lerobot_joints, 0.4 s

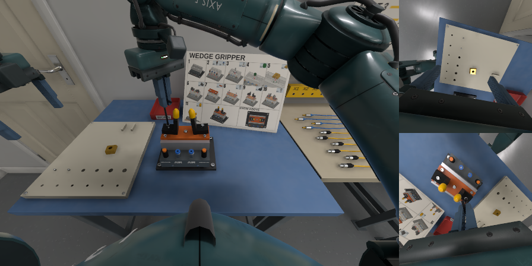R joints 111 -3 -81 70 -73 103 -154, 421 90 1070, 1 2 -100, -78 63 0, 4. L joints 144 74 -119 107 110 -108 -57, 367 385 1059, 1 0 -100, 100 1 1, 110. Torso joints 311. Base. Head 0 43. Camera 112 0 1245, 73 0 -68, 0 -100 0
{"right_j1.pos": 110.7, "right_j2.pos": -3.2, "right_j3.pos": -80.7, "right_j4.pos": 70.2, "right_j5.pos": -73.1, "right_j6.pos": 103.1, "right_j7.pos": -154.0, "right_grip.pos": 4, "left_j1.pos": 144.5, "left_j2.pos": 73.9, "left_j3.pos": -119.0, "left_j4.pos": 106.8, "left_j5.pos": 110.5, "left_j6.pos": -108.2, "left_j7.pos": -57.0, "left_grip.pos": 100, "t1.pos": 311.5, "forward.pos": 0.0, "left.pos": 0.0, "turn_left.pos": 0.0, "pan.pos": 0.1, "tilt.pos": 43.0}

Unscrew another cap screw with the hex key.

{"right_j1.pos": 111.6, "right_j2.pos": -3.8, "right_j3.pos": -80.4, "right_j4.pos": 69.2, "right_j5.pos": -72.7, "right_j6.pos": 104.1, "right_j7.pos": -154.1, "right_grip.pos": 0, "left_j1.pos": 144.4, "left_j2.pos": 73.7, "left_j3.pos": -118.9, "left_j4.pos": 106.9, "left_j5.pos": 110.6, "left_j6.pos": -108.1, "left_j7.pos": -56.9, "left_grip.pos": 100, "t1.pos": 311.3, "forward.pos": -0.1, "left.pos": 0.0, "turn_left.pos": 0.0, "pan.pos": 0.1, "tilt.pos": 43.0}
